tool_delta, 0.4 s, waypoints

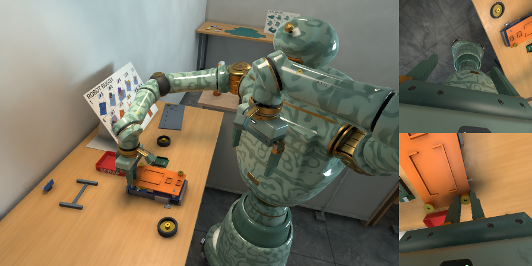R -183 649 618, 0 100 0, -24 0 -97, 20. L 160 378 457, 0 100 0, -54 0 84, 110. Base. Camera 728, 5 57 82, 100 -9 0

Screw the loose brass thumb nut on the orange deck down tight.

R500500499499500610491 L500500500 B500500500
